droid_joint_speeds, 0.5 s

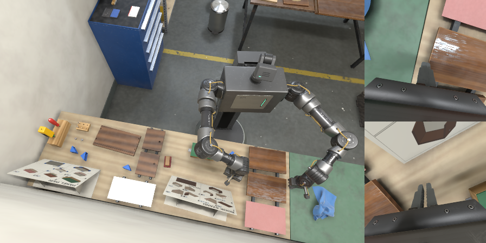R joints 95 9 -112 90 -69 1 18, 538 -88 73, 6 -3 -100, -45 -89 -1, 8. L joints 94 37 -109 88 -68 -1 -48, 594 311 82, 13 -2 -99, -14 -99 0, 0. Torso joints 734. Base. Camera 768 -419 1518, -40 0 -92, -2 100 1

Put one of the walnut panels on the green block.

[-0.01, -0.58, -0.11, -0.72, 0.08, 0.27, -0.63, 1.00, -0.03, -0.13, -0.05, -0.34, 0.01, 0.15, -0.23, 1.00, 0.000, 0.000, 0.000, 0.000]
